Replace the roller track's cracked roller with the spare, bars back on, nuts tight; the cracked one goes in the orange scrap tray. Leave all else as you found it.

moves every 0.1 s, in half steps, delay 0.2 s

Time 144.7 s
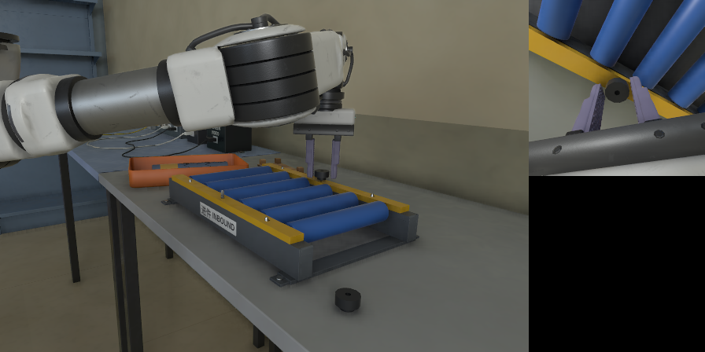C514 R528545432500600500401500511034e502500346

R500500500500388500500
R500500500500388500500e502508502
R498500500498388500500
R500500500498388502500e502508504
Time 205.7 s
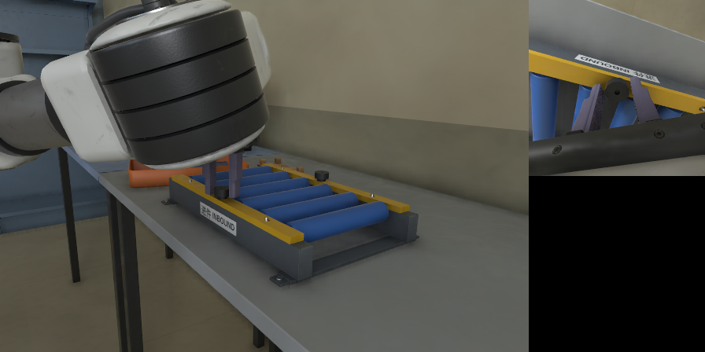C514 R483546400500600500406500534034e488501310

R500502500
hold
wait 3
R500502500500530500500
R500502500500560500500e492474497
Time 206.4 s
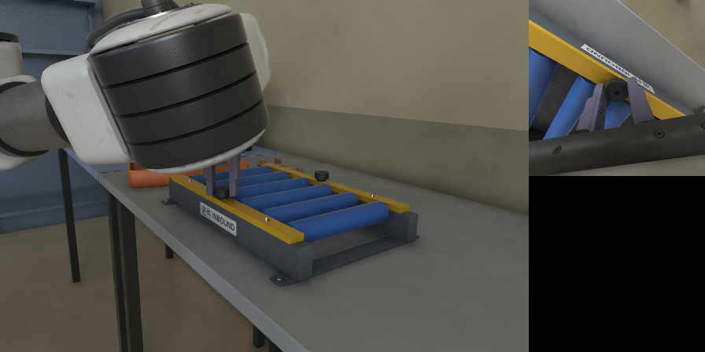C514 R483545400500600500401500515027e488502311

R500502500500572500500
R500502500500572500500
R500500500500572500500e490470497
R500500500500572500500
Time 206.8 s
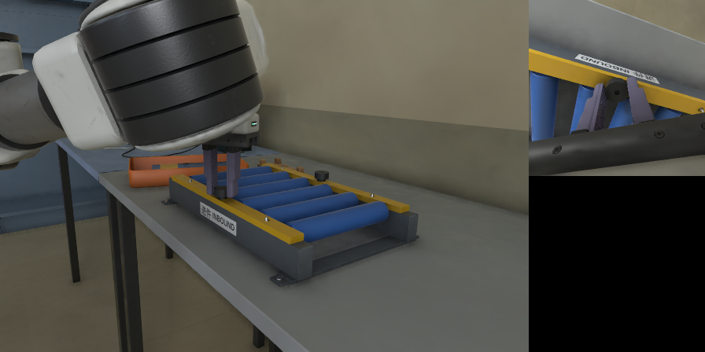C514 R483545400500600500412500547027e487498310

R502500500500572500500
R502500500500570498500e488466499
R502500500500572498500
R502500500500570498500
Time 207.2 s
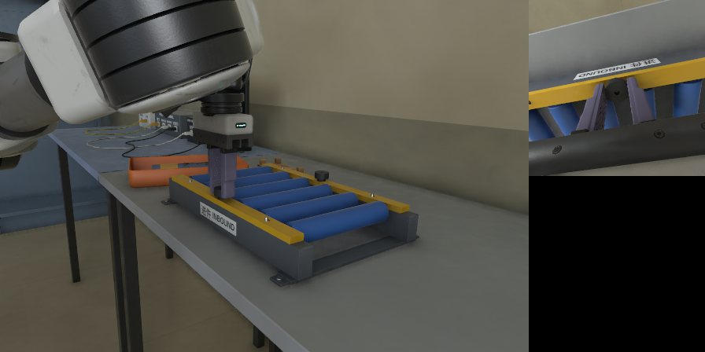C514 R483545400499600500446500584027e485492310

R502500500500554498500
R500500500500492500500
hold
hold
